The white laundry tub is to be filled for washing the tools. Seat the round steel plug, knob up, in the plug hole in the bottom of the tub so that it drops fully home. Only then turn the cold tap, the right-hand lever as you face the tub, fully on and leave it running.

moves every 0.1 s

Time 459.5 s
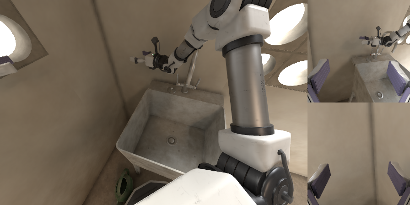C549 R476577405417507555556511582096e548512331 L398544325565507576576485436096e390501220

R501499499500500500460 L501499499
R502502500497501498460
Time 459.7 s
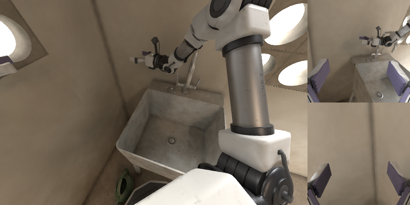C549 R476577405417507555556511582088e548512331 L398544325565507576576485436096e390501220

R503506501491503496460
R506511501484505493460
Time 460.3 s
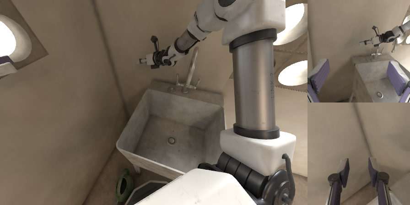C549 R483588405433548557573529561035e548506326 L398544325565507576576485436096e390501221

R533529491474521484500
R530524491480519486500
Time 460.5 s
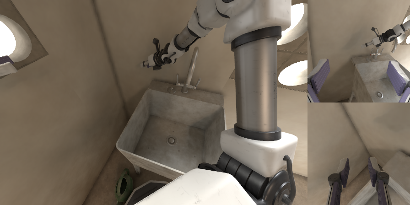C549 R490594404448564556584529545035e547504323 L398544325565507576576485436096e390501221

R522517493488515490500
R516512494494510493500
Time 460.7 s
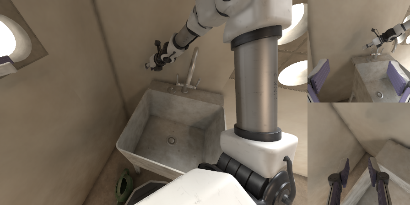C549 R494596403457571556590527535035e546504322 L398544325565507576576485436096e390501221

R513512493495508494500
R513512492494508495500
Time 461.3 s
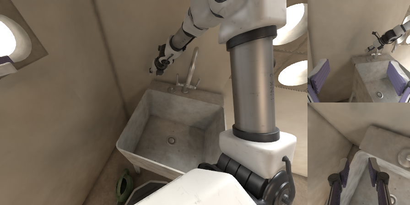C549 R503604400478581554597518513035e543504322 L398544325565507576576485436096e390501221

R538532486496526488500
R542537487498530487500
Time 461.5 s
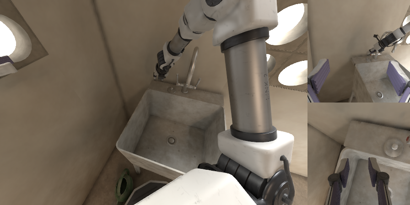C549 R510611398495583555599510494035e540505322 L398544325565507576576485436096e390501221

R543539489502532486500
R537536495506530488500
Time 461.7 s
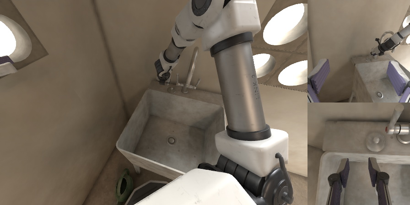C549 R519619396515582556596502473035e535508325 L398544325565507576576485436096e390501221

R528530501509525491500
R520522505510519493500
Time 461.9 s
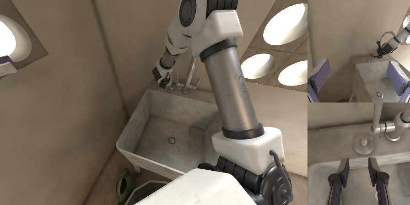C549 R524624397528577558591499458035e530514328 L398544325565507576576485436096e390501220

R514516506509513495500
R508509504507508497500
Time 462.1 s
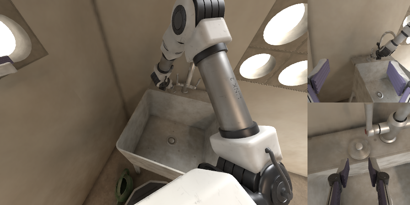C549 R526627398534573560587499451035e527518330 L398544325565507576576485436096e390501220

R505505503504505499500
hold
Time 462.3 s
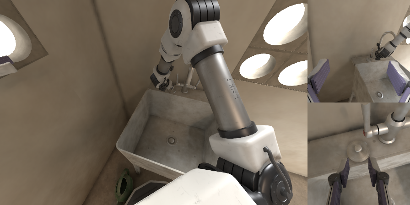C549 R526628399536571560585500448035e525520332 L398544325565507576576485436096e390501220

hold
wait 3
R501500498
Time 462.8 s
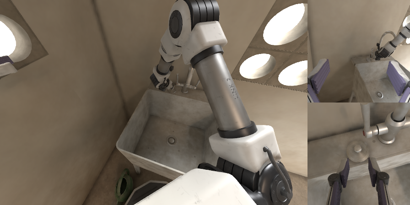C549 R526628399537571560585500448035e525520332 L398544325565507576576485436096e390501220

R502500498
hold
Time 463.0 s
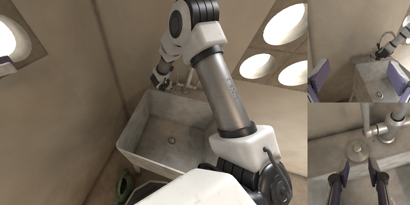C549 R527628399537571560585500448035e525520332 L398544325565507576576485436096e390501220

hold
hold
R505506506
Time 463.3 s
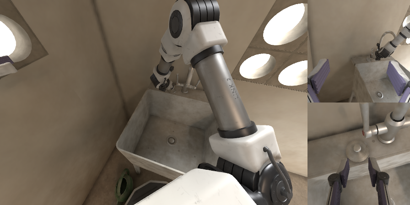C549 R527628399537571560585500448035e525520332 L398544325565507576576485436096e390501220

R508514514
R512522521
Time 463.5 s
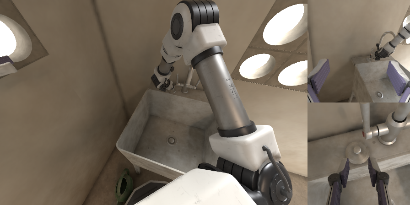C549 R528631402537571560585500448035e527523335 L398544325565507576576485436096e390501221

R513523523
R513521520501500499500
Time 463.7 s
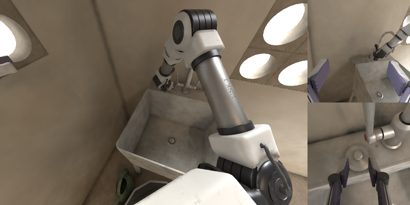C549 R530636406537571560585500448035e529528339 L398544325565507576576485436096e390501220

R511517516
R507511510
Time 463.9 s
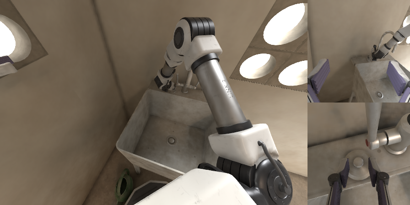C549 R532639410538571560585499448035e531533341 L398544325565507576576485436096e390501220

R505507506
R503503503
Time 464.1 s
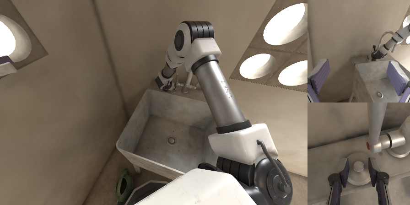C549 R533641412538570560585499448035e532535343 L398544325565507576576485436096e390501220

hold
hold
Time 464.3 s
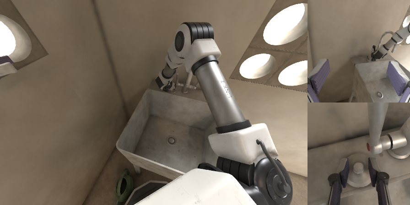C549 R534642412537570560585499448035e532535343 L398544325565507576576485436096e390501220

hold
hold
hold
R500499499
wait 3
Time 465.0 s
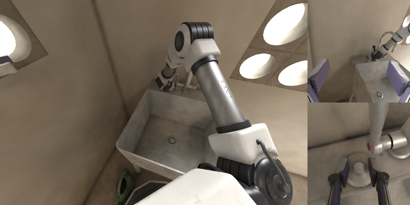C549 R533641412537570560585499448035e532535343 L398544325565507576576485436096e390501220

R501499499500500500465
hold
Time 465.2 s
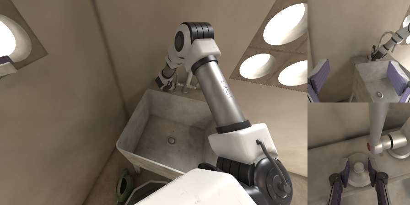C549 R533641412537570560585499448025e532535343 L398544325565507576576485436096e390501220

hold
hold
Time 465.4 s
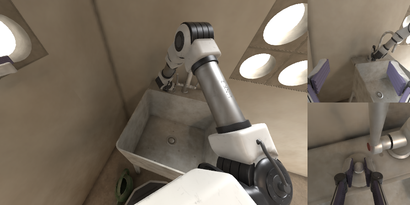C549 R533641412537570560585499448019e532535343 L398544325565507576576485436096e390501220

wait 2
R500496497
R498489494
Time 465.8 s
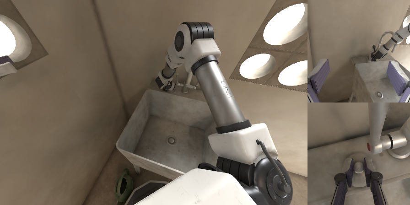C549 R533641412537570560585499448019e532535343 L398544325565507576576485436096e390501220

R491481486500494501500
R483477475500485501500
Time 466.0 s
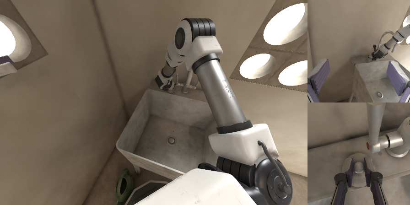C549 R532638410536570561587500450019e531531341 L398544325565507576576485436096e390501220

R480478464500477500500
R483484457500473499500
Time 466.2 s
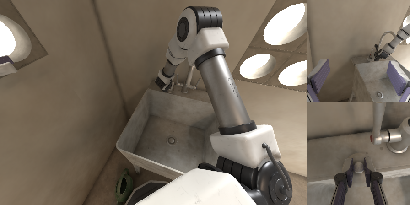C549 R528633403526570566593500464019e532524337 L398544325565507576576485436096e390501220

R490496452500470498500
R498511450499469498500
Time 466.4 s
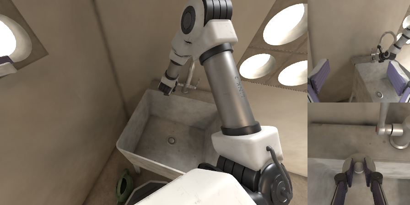C549 R525631394513570571599498483019e534519334 L398544325565507576576485436096e390501221

R504526451498468500500
R508540454497467502500
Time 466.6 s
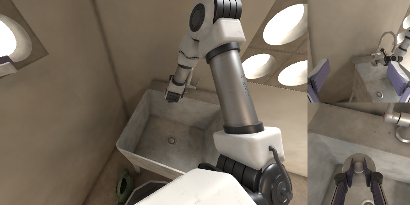C549 R526636384499570571600497505019e541521337 L398544325565507576576485436096e390501221

R512551461498467503500
R515558469499469504500
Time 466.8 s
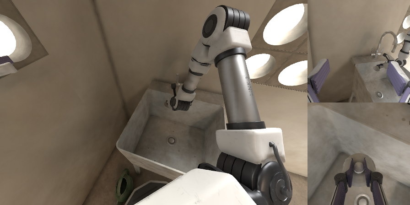C549 R528645376482571568596498527019e555530345 L398544325565507576576485436096e390501221

R518562478500471503500
R519564484501472503500
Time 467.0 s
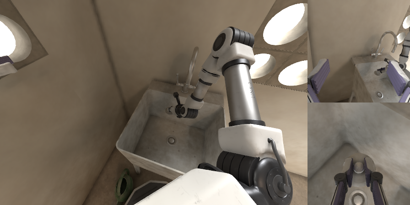C549 R531658371467571562589501546019e569545350 L398544325565507576576485436096e389501220

R521563488501473501500
R523564489501474500500
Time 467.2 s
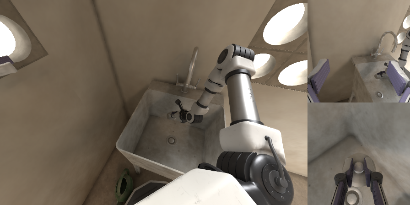C549 R534671369455570556579501561019e579558351 L398544325565507576576485436096e389501220

R525559490501475499500
R526553490500477499500
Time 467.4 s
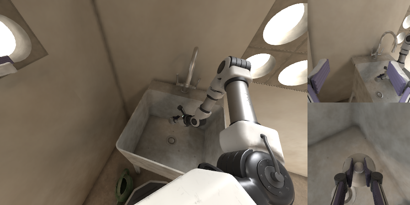C549 R539683368446569548567501574019e582569352 L398544325565507576576485436096e389501221

R523543492500480498500
R519533494500484498500
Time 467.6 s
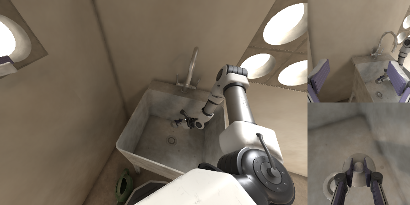C549 R544692366440570540555500583019e584576352 L398544325565507576576485436096e389501220

R513521496499489498500
R508513496499493499500
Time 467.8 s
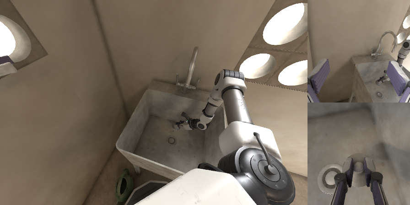C549 R546697365438570534548500588019e584581351 L398544325565507576576485436096e389501220

R504506497
hold
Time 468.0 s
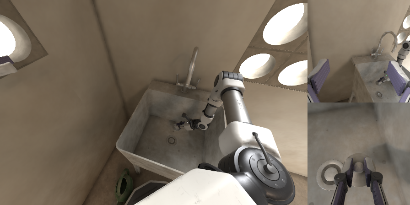C549 R548699365437571532545500589019e584582351 L398544325565507576576485436096e389501221

hold
R500499499
hold
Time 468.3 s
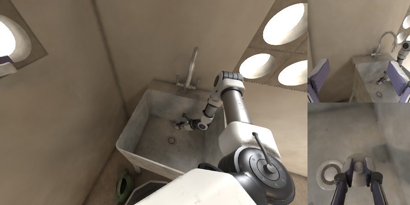C549 R548699365437571532546500589019e584582351 L398544325565507576576485436096e389501221

R499500498
R496502492
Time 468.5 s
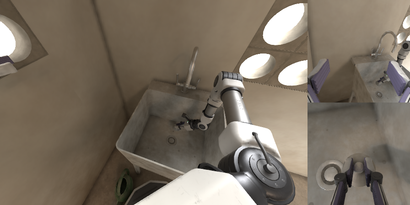C549 R547700365437571532546500589019e584582351 L398544325565507576576485436096e389501221

R493504485
R489508477
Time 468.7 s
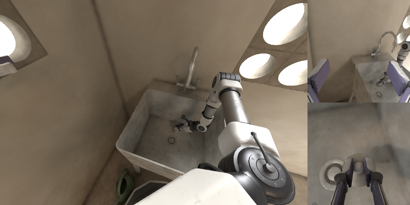C549 R546701361437571532546500589019e582584352 L398544325565507576576485436096e389501221

R485511472
R485516470
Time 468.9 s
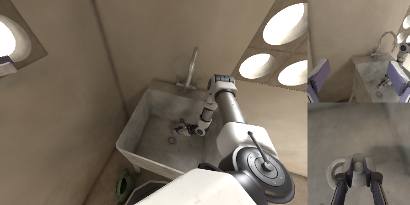C549 R543704355437571532546500589019e578587353 L398544325565507576576485436096e389501221

R486518472500499500500
R488519477
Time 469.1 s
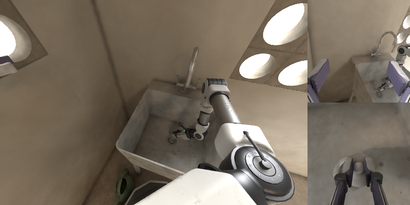C549 R540708350437571532545500589019e573592353 L398544325565507576576485436096e389501221

R491520482
R495519488
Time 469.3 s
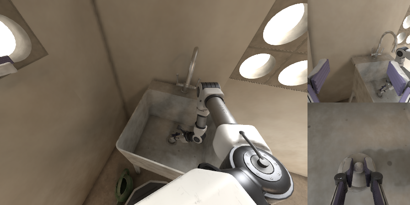C549 R539712347437571531545500589019e568597352 L398544325565507576576485436096e389501221

R498518493501500499500
R499516497
